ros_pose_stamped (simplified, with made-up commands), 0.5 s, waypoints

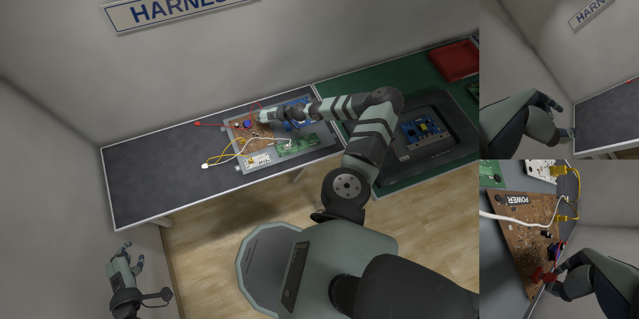R 362 -554 53, 42 -47 -77, 78 63 4, 7, tips 13 25 105, 13 53 106, 5 37 55, -8 35 49. L 522 96 294, 20 -46 -87, -81 41 -41, 21, tips 13 -16 104, 13 -63 105, 5 -37 62, -8 -34 55. Base. Camera 270 -3 985, 11 -33 -94, -94 -35 1
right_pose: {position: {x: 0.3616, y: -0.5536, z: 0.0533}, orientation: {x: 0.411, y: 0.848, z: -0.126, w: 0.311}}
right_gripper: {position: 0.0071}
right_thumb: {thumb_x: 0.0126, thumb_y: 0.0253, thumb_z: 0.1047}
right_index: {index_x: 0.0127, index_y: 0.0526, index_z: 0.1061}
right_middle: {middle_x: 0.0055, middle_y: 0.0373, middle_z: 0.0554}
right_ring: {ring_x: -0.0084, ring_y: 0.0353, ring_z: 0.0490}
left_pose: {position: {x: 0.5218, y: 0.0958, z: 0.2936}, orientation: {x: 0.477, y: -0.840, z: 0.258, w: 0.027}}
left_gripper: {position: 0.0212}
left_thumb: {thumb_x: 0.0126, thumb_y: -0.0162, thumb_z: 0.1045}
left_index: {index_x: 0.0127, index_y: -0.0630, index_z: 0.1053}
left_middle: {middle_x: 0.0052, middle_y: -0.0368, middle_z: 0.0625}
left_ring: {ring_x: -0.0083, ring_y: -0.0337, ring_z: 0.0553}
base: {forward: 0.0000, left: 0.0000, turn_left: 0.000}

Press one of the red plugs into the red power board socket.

right_pose: {position: {x: 0.3629, y: -0.5534, z: 0.0496}, orientation: {x: 0.409, y: 0.849, z: -0.127, w: 0.311}}
right_gripper: {position: 0.0000}
right_thumb: {thumb_x: 0.0126, thumb_y: 0.0348, thumb_z: 0.1017}
right_index: {index_x: 0.0147, index_y: 0.0421, index_z: 0.1031}
right_middle: {middle_x: 0.0054, middle_y: 0.0374, middle_z: 0.0556}
right_ring: {ring_x: -0.0084, ring_y: 0.0357, ring_z: 0.0486}
left_pose: {position: {x: 0.5214, y: 0.0963, z: 0.2937}, orientation: {x: 0.476, y: -0.840, z: 0.260, w: 0.026}}
left_gripper: {position: 0.0209}
left_thumb: {thumb_x: 0.0128, thumb_y: -0.0164, thumb_z: 0.1045}
left_index: {index_x: 0.0126, index_y: -0.0631, index_z: 0.1053}
left_middle: {middle_x: 0.0051, middle_y: -0.0370, middle_z: 0.0628}
left_ring: {ring_x: -0.0082, ring_y: -0.0334, ring_z: 0.0559}
base: {forward: -0.0006, left: 0.0000, turn_left: 0.000}
